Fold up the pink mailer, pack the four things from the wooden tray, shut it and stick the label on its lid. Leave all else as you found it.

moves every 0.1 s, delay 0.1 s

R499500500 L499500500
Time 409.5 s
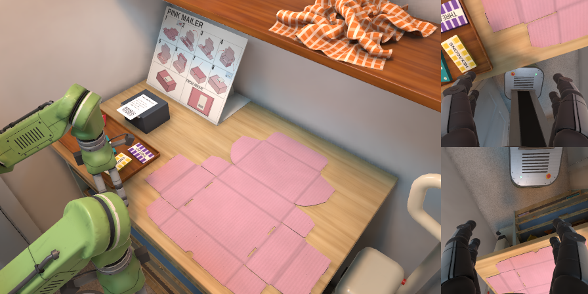C544 R462659317500600500453500588126t518426647i518574647m482574647r482426647e400624282 L434664389500600500547500412126t518574647i518426647m482426647r482574647e363627373

R499497500 L499497500
R499490500e500490500 L499490500e500490500
R499481499e500482500 L500481499e500482500
R500476499e500479500 L500476499e501477500
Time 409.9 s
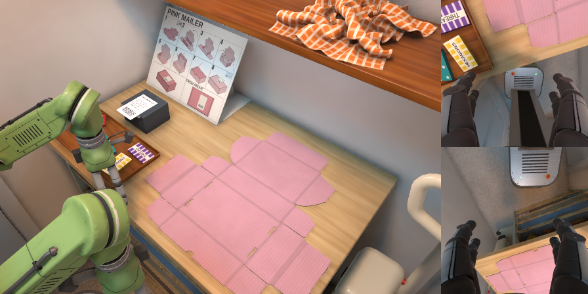C544 R462654317500600500453500588126t518426647i518574647m482574647r482426647e400620282 L434660389500600500547500412126t518574647i518426647m482426647r482574647e363622373

R500476500e500479500 L499476500e500477500
R499479500e500479500 L499480500e499480500
R499487500e499485500 L499487500e499486500
hold
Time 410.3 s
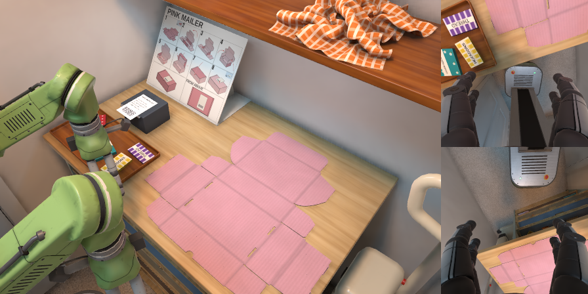C544 R462646317500600500453500588126t518426647i518574647m482574647r482426647e400611282 L434652389500600500547500412126t518574647i518426647m482426647r482574647e363614373

hold
hold
hold
hold
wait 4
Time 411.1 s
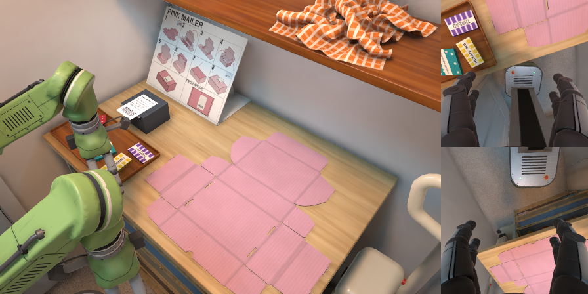C544 R462646317500600500453500588126t518426647i518574647m482574647r482426647e400611282 L434651389500600500547500412126t518574647i518426647m482426647r482574647e363614373

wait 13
R507506518t500502500i500499500m500499500r500501500 L505502504500481500500t500498500i500502500m500502500r500498500
R516513535t500507500i500493500m500493500r500507500 L511505509500461500500t500493500i500507500m500507500r500493500
R520516543t500512500i500488500m500488500r500512500 L515507512500454500500t500488500i500512500m500512500r500488500
R521517543t500511500i500489500m500489500r500511500e530512523 L515506512500454500500t500489500i500511500m500511500r500489500e515503504
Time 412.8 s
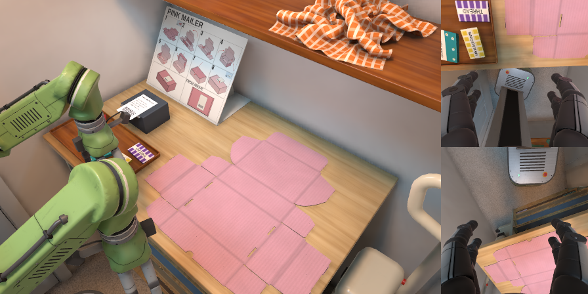C544 R467651329500600500453500588117t518434647i518566647m482566647r482434647e409615288 L437653392500600500581500441117t518567647i518433647m482433647r482567647e368617375

R520517543t500508499i500490499m500490499r500510499e528506524 L514506512500454500500t500491500i500511500m500511500r500489500e512497504
R518516543t500506500i500489500m500489500r500511500e514502513 L512505511500453500500t500494500i500511500m500511500r500489500e513500504
R518515542t500505500i500489500m500489500r500511500 L512505511501453499500t500496500i500511500m500511500r500489500e513502505
R519514542t500506500i500488500m500488500r500512500e515502516 L512505510501454499500t500495500i500511500m500511500r500489500e512499504
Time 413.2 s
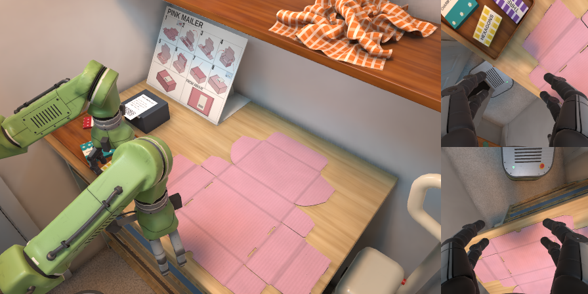C544 R476658348499600499453500588093t518443647i518553647m482553647r482447647e421616298 L444656397499600500600501507093t518557647i518447647m482447647r482553647e374617377

R518514540t500507500i500489496m500489496r500511496e511498513 L513506511500454500500t500493499i500511496m500511496r500489496e513498505
R516513535t500508500i500489492m500489492r500511492e509495511 L514505511499453500500t500492500i500511492m500511492r500489492e515500506
R510508521t500508500i500487486m500487486r500513486e508496510 L513506511499453500500t500491500i500512486m500512486r500488486e516505507
R504502508t500509496i500490487m500490487r500510487 L512505511499454500500t500491496i500510487m500510487r500490487
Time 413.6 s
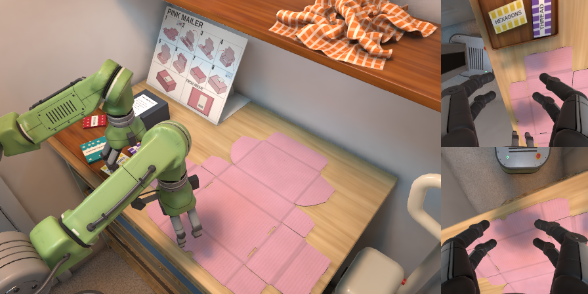C544 R482664362500600500453500588068t518453647i518537639m482537639r482463639e428613308 L450659402499600498572502570068t518547647i518463639m482463639r482537639e380617379

Rt500509492i500496493m500496493r500504493e501499501 L512505511498454500500t500491492i500504493m500504493r500496493e515506508
Rt500509489i500498497m500498497r500502497 L513504510498453500500t500491490i500502497m500502497r500498497
Rt500510489i500501500m500501500r500499500 L512506510498453501500t500491489i500501499m500501499r500499499
Rt500510497i500492497m500492497r500508497 L513506511498454501500t500496494
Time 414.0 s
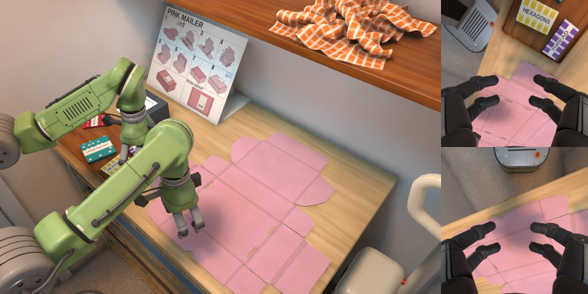C544 R482664362500600500453500588050t518466635i518531631m482531631r482469631e428613308 L455661407500600495510505599050t518535636i518468631m482468631r482532631e386620383

Rt500498502i500500499m500500499r500500499 L513506511498454500500t500498496
Rt500499499 L512505511499457500500t500498497
R499499499t500501497i500498499m500498499r500502499 L507502506499473500500t500499502i500504499m500504499r500496499
Rt500502495i500501501m500501501r500499501 L502499501500490500500t500501501i500501500m500501500r500499500
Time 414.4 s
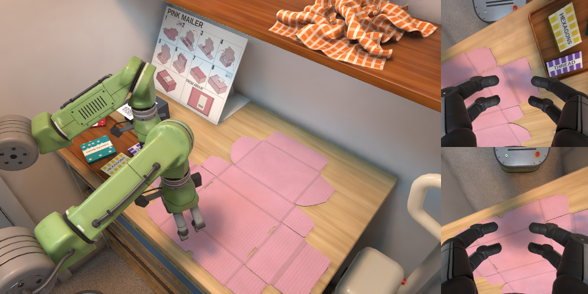C544 R483664362500600500453500588046t518468634i518530630m482530630r482470630e428613308 L461664411503600493454507589046t518532632i518469630m482469630r482531630e391624386

Rt500501497 L499499499t500499500i500502500m500502500r500498500
Lt500499497i500498500m500498500r500502500
hold
Ri500501500m500501500r500499500
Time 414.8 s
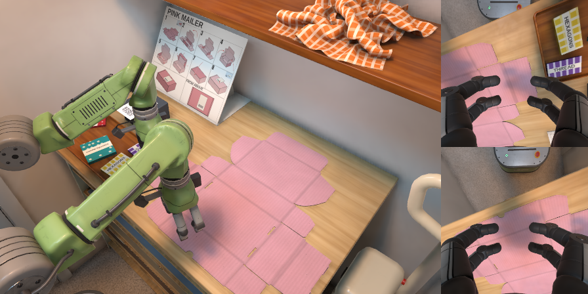C544 R483664362500600500453500588045t518469631i518530631m482530631r482470631e428613308 L461664411503600494453507588046t518531631i518469630m482469630r482531630e391624386

hold
L499499499
hold
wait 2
B501497502
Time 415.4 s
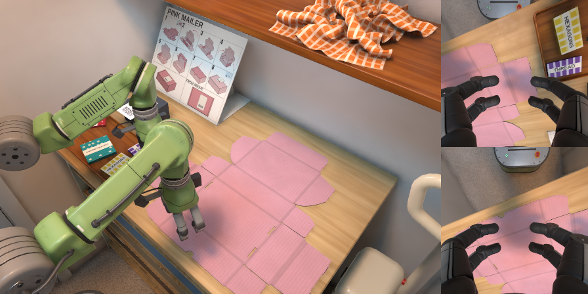C544 R483664362500600500453500588046t518469631i518531631m482531631r482469631e428613308 L461664411503600494453507588046t518531630i518469630m482469630r482531630e391624386

B504489508
B508478517
B512467526
B516457533
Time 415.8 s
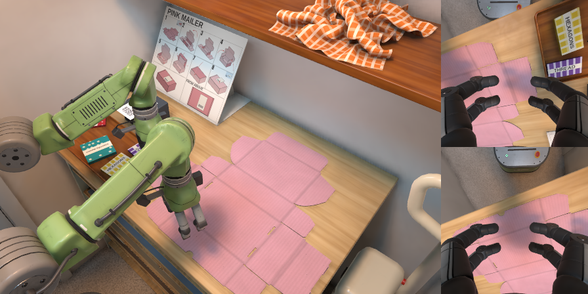C544 R485663362500600500450500587046t518469631i518531631m482531631r482469631e436613305 L462664410503600493450507586046t518531630i518469630m482469630r482531630e395624381

B519448538
B521443542
B522441545
B523441546
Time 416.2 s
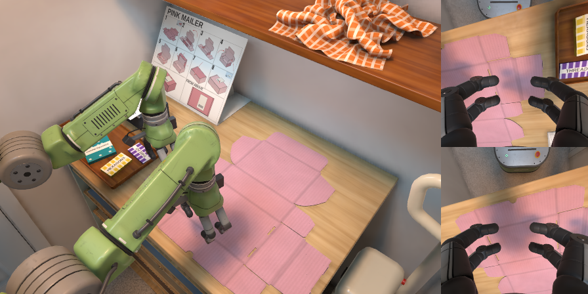C544 R499664359500600500440500580046t518469631i518531631m482531631r482469631e456613297 L470664404504600494440507580046t518531630i518469630m482469630r482531630e407624368

B522443544
B520447541
B517453535
B514462529
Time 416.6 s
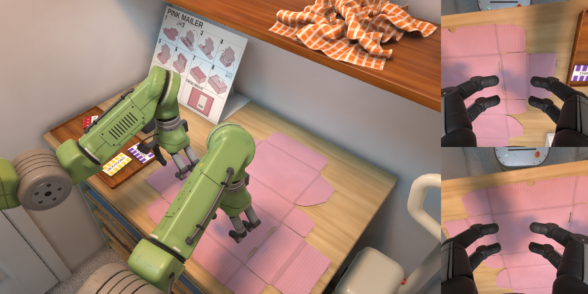C544 R513664360500600500431500572046t518469631i518531631m482531631r482469631e477613293 L478664401504600495431507572046t518531630i518469630m482469630r482531630e419624357

B510472521
L496499501500500499500 B506484512
hold
hold
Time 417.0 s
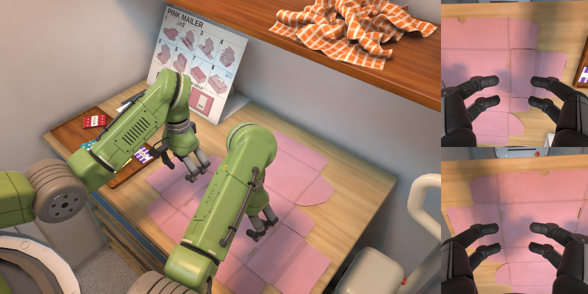C544 R519664360500600500427499568046t518469631i518531631m482531631r482469631e485613292 L482664399505600495427507568046t518531630i518469630m482469630r482531630e423625353

hold
hold
hold
hold
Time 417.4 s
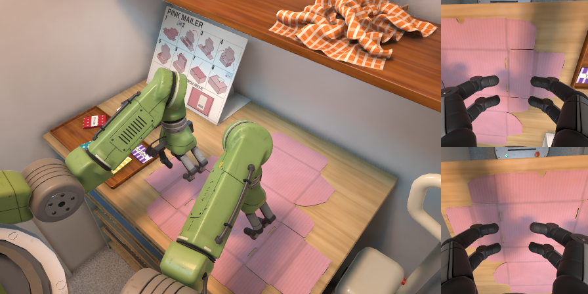C544 R517663361500600500427500568046t518469631i518531631m482531631r482469631e484613292 L480664400505600495427507568046t518531630i518469630m482469630r482531630e423625353

hold
hold
hold
R499504499 L507510515499500499500
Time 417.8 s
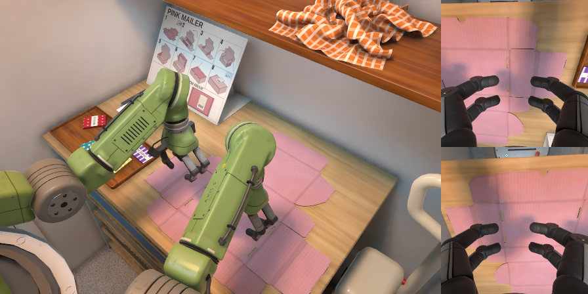C544 R518664361500600500427500568046t518469631i518531631m482531631r482469631e485613292 L481664400505600495427507568046t518531630i518469630m482469630r482531630e424625353

R500510498 L517521530499500498500
R501513499 L521525537498499498500
R502513500 L521525538499499498500
R501512499 L520524538499499497500
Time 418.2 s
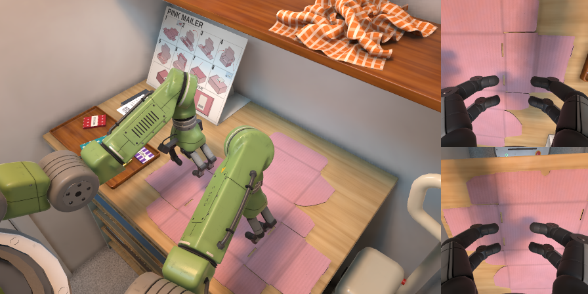C544 R518668361500600500427500568046t518469631i518531631m482531631r482469631e485615291 L488673412506599492427510567046t518531630i518469630m482469630r482531630e432624365

R500511498 L519523535
R499511497500499500500 L515523527500499497500
R500512497 L510523518
R500512498 L506521509
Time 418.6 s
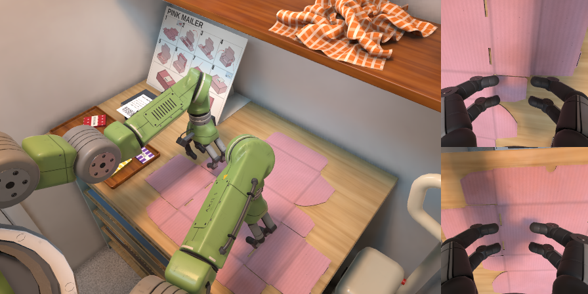C544 R519674360500600500426500568046t518469631i518531631m482531631r482469631e484617291 L496683426509599490427513567046t518531630i518469630m482469630r482531630e439618375

R501512499 L503516502501500498500
R501512498 L503509496
R500512498 L505503493
R500512498 L508502490r500500501
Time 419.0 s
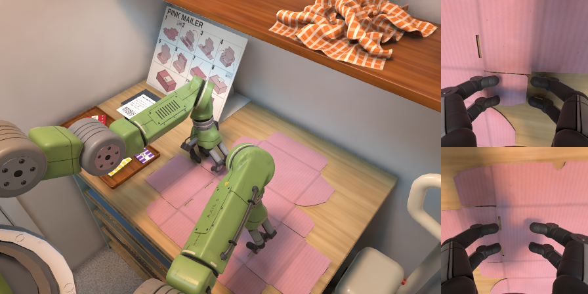C544 R519679360500600500426500568046t518469631i518531631m482531631r482469631e484620291 L498689427510599490427514567046t518531630i518469630m482469630r482531630e440618376

R501513499 L510502488
R501515499 L509502489t500499501
R500517499 L507502490
R500516499 L504502493r500500501
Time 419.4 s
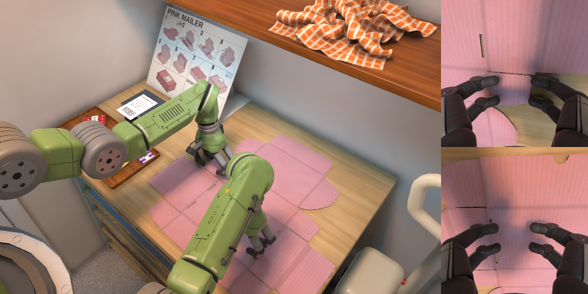C544 R519685360500600500426500568046t518469631i518531631m482531631r482469631e485622291 L502689423510599491427514567046t518531630i518469630m482469630r482531630e441618374

R499515499 Lt500499501
R499511499 Lr500500501
R499510498 Lt500500501r500499501
R499511498
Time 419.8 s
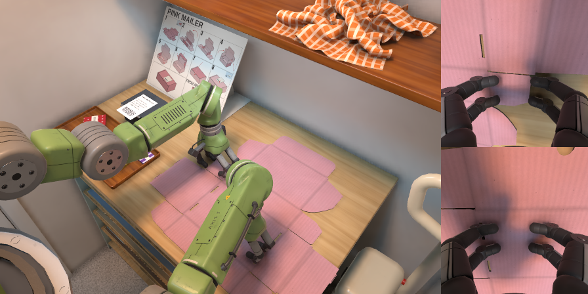C544 R519689360500600501426500568046t518469630i518530630m482530630r482469630e485623291 L503688422511599491427514567046t518531630i518469630m482469630r482531631e442618374

L500503498t500499501r500500501
Ri500501502
Rm500501502r500501502
Rt500501502
Ri500502503m500502502 L501502499
L503501500499501500500
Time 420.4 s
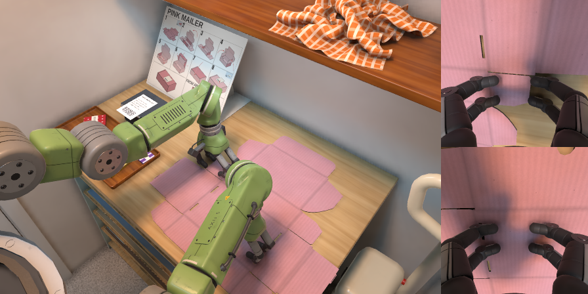C544 R519689360501600501426500568046t518469630i518530629m482530630r482469630e485623291 L503688422511599491427514567046t518531631i518469630m482469630r482531631e442618374

Rt500501502i500502503m500502502r500501502 L505501498
Rr500501502 L506501496
Ri500502504m500502503r500501503 L505497496t500499500i500501500m500501500
R499511498 L504493496t500496499i500504499m500504499r500495499
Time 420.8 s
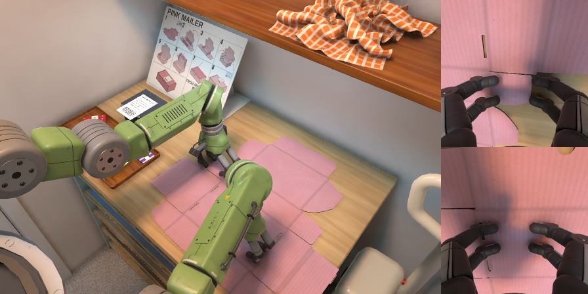C544 R519689360501600500426500568045t518469630i518530630m482530630r482469630e485623291 L504688422510599491428514568049t518534632i518469630m482469630r482533632e443617374

Rm500503503 L504490496t500494498i500506499m500506499r500493498
Ri500503504 L504488496
Ri500504503 L505487494t500493498i500504499m500504499r500492498
Rm500504502 L507486492t500495498i500501499m500501499r500494498
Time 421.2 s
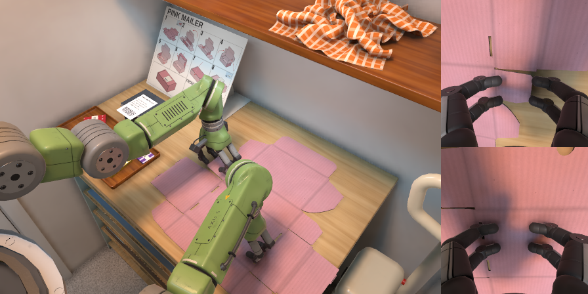C544 R519689360501600501426500568045t518469631i518530630m482530631r482468631e485623291 L504683422511599491428514568042t518533632i518474629m482474629r482532631e443617374

Rt500501501 L509487490t500496499i500498500m500498500r500496499
Rm500505502 L510487489t500497500i500497501m500497501r500497500
Ri500505503 L512489487t500498500i500497501m500497501r500498500
L513490486i500497501m500497501r500499500
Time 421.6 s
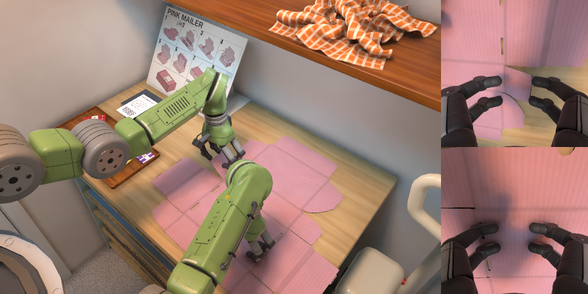C544 R520689360501600501427500568045t518469631i518530630m482530631r482469631e485623291 L507676419511599491428514568045t518534631i518473630m482473630r482532631e445615373

Rm500505502 L515491484
Ri500505503 L516494483
Rm500505502 L517497482t500497500i500501500m500501500r500497500
Rm500505502 L517500482t500497500r500497500
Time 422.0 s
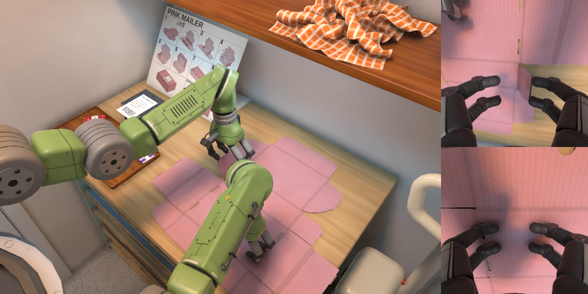C544 R520689360500600501427500568045t518470631i518531630m482531631r482470631e485623291 L514671413510599491428514568045t518532630i518471630m482471630r482530630e448614370

L517506483t500497500
L516511483499500500500t500499501
Rt500499501r500499502 L514515485i500499500m500499500
L512518487t500503502r500503502
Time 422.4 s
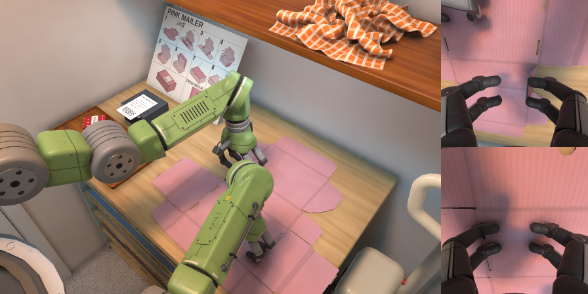C544 R520689360500600501427499568045t518471631i518531630m482531631r482470631e485623291 L521673406510599491428513568040t518528629i518472630m482472630r482526629e452613368

Rt500498501 L511519489t500501501i500501500m500501500r500502501
R498511498499499500500 L511515491
Rr500498502 L509516492
Rt500498501i500505504 L508516492
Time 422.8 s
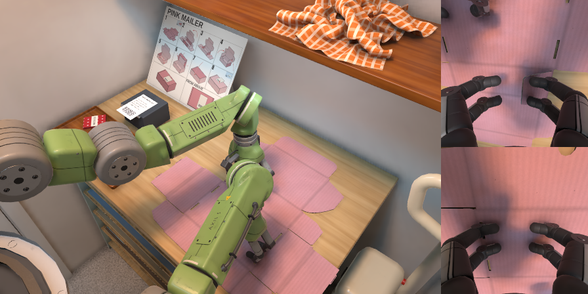C544 R520689360500600501426500568045t519470631i518531630m482531630r482470630e485623291 L525681401510599490428514568040t518529630i518472630m482472630r482528630e455612366

L506515494t500502501i500497501m500497501r500503501
Ri500505504 L504513496t500503501
Rt500498501 L502507498
Lt500501500r500502501
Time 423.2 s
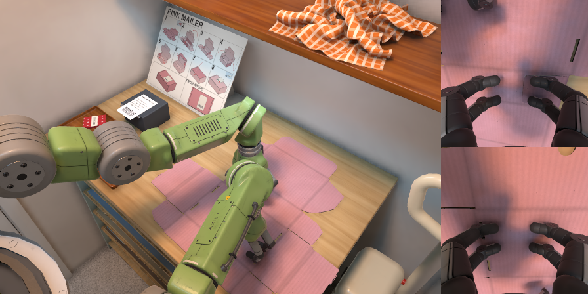C544 R520689360500600501426499568045t519470630i518531630m482531631r482469630e485623291 L527686399510599490428514568045t518531631i518470631m482470631r482531630e456611366

Rr500498502 L500501500
Rt499497501
L498498502
Ri500506504 L492483509
Rt500498502 L484467515
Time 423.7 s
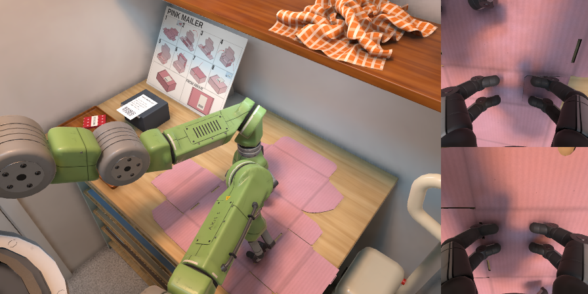C544 R520689360500600501426499568046t518469630i518531630m482531630r482469630e485623291 L527685400510599491428514568045t518531631i518470631m482470631r482531631e455613366

L475463519
L468467519
L462474515r500499500
L457483507
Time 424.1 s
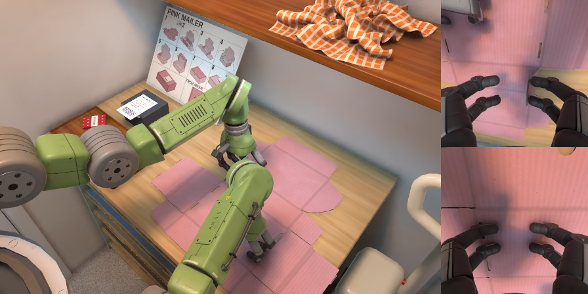C544 R520689360500600501426499567046t518469630i518531630m482531631r482469630e485623291 L515670407511599491428514568045t518531631i518470631m482470631r482532631e446617367

Ri500507504 L454494497
Rt501499501 L452503488
Rt501499501 L453509483
Rt501499501 L455512480
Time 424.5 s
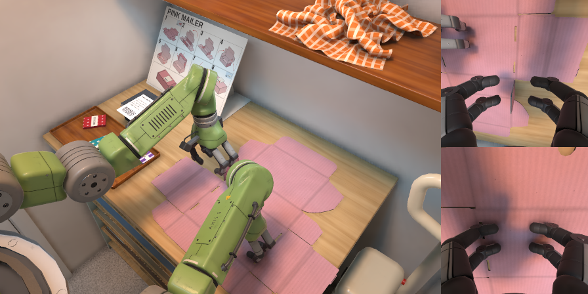C544 R520689360500600501426499567046t518469630i518531630m482531631r482469630e485623291 L495668405512599491428515568045t518531631i518470631m482470631r482531631e431626360

Rt500499501 L458516477
Rt500499502r500498503 L462520474
L463522472
L464522473
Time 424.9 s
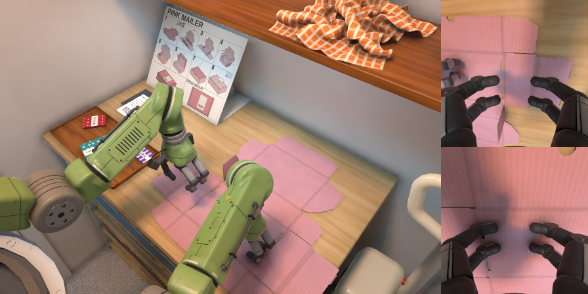C544 R520689360500600501426499567046t519469631i518531630m482531631r482469630e485623291 L478675394511599491428514568045t518531631i518470631m482470631r482531631e416634347

Ri500507504 L469523476
Rr500497502 L475524480
L486524488
L496521495
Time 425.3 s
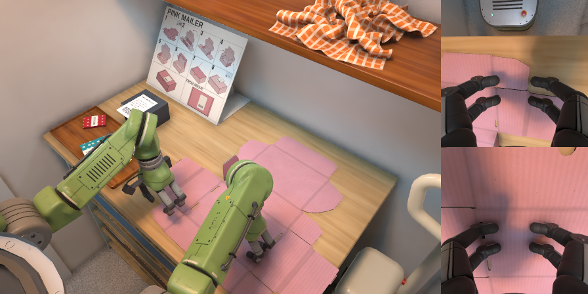C544 R520689360501600501426500567046t519469631i518531630m482531631r482469631e485623291 L465684384511599491428514568045t518531631i518470631m482470631r482531631e405638337

Rt499499501i500508504 L502512498
L504504497
L505501496
L506501495
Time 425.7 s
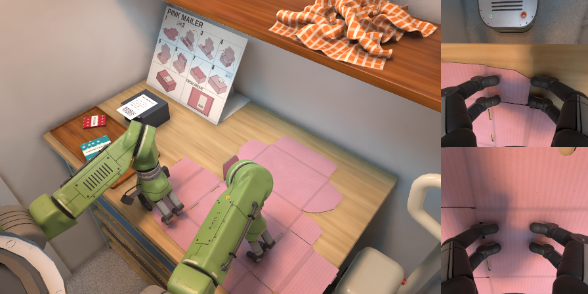C544 R520689360500600501426500567046t518469631i518531630m482531631r482469631e485623291 L466688383510599491428514568046t518532631i518470631m482470631r482531631e405639337

Rt500499502 L505497496t500498500
Rr500497502 L504493497r500497499
Rt500500502m500503502r500497502 L504490497t500494499
L505488496t500493498r500495498
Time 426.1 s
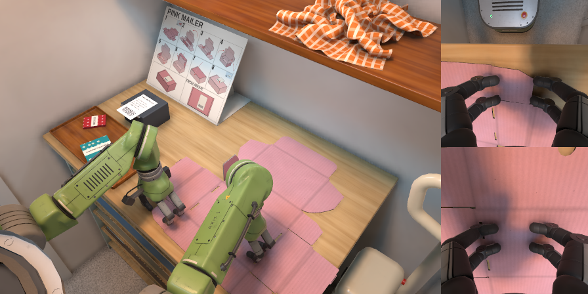C544 R520689360501600501426500567046t518469631i518530630m482531631r482469631e485623291 L467686382510599491427514568050t518536632i518470631m482470631r482534632e405639337

Ri500509504 L506487495t500492498
Rt501500502 L507486494t500491497r500494498
L509486492t500490497r500493498
L511486490t500490497r500493498
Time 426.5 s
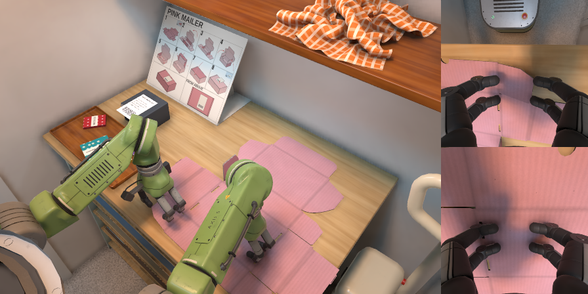C544 R520689360501600501426500567046t518469631i518530630m482531631r482469631e485623291 L468680381510599491428513568049t518535631i518470631m482470631r482534631e406637338

Rt500500501 L513487488t500490497r500493498
Re499505499 L515490486t500490498e504493501
Ri500510504 L517492485r500495500
L517494484r500498502
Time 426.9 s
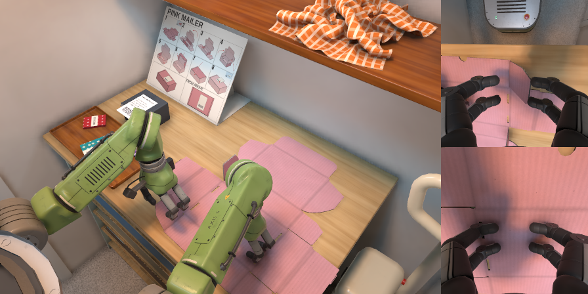C544 R520689360501600501426500567045t519469631i518531631m482531631r482469631e485624291 L472673377510599492428513568042t518528628i518470631m482470631r482527627e409634338

Rm500503501r500497501 L518497484t500497502r500501504
L518499484t500500503r500504504
L517504485t500502503r500506504
L516509486t500503503r500507504
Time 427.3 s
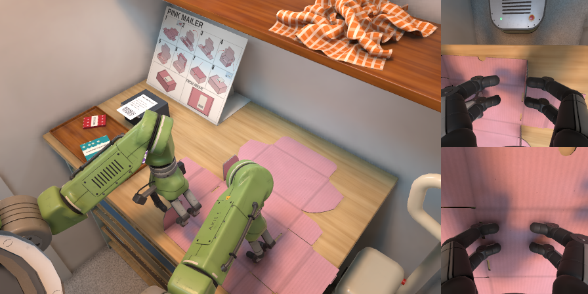C544 R520689360500600501426499567045t519470631i518531630m482532631r482469630e485624291 L480671370510599491428513568038t518524629i518470631m482470631r482525629e412634338

L515513487t500505503r500508504
L513517488t500506503r500509504
Rm500502501 L512517489t500505502r500504501
Rt499499502 L511516491t500504501r500500499
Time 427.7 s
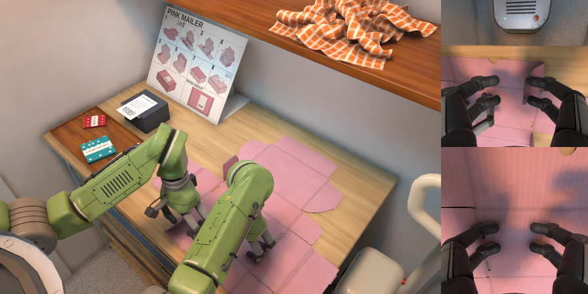C544 R520689360500600501426499567045t519470631i518531630m482532631r482469630e485624291 L486676364510599491428513568043t518529631i518470631m482470631r482532632e414636338

Rm500501502r500497502 L509516492t500503500
L508515493t500502499r500499499
L507514494
L504513496t500499499
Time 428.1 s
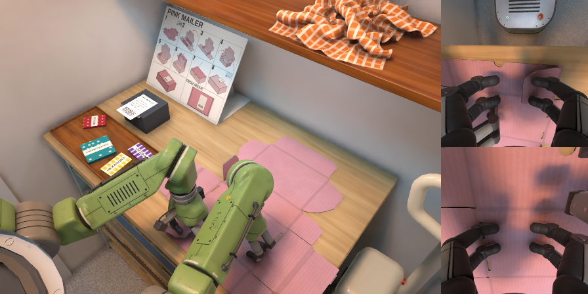C544 R520689360500600501426499567045t518470631i518531630m482532631r482469630e485624291 L490683361510599491428514568047t518533631i518470631m482470631r482531631e415638337

Rm500501501 L502508499
Rt500499502 L501503500
Lt500499500
hold
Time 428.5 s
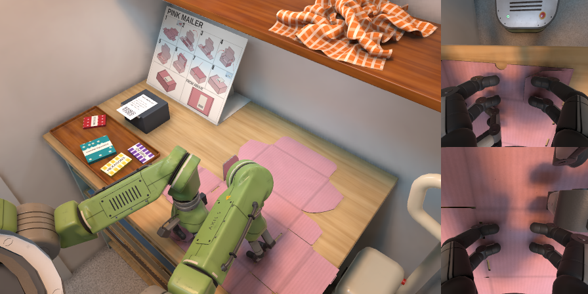C544 R520689360500600501426500567045t518470631i518531630m482532631r482469631e485624291 L490686360510599491428514568046t518532631i518470631m482470631r482531630e415638337

Rt501499501m500500501 L499498502t500499500
L492483509
L484466519500501500500
L477461526
L475464530
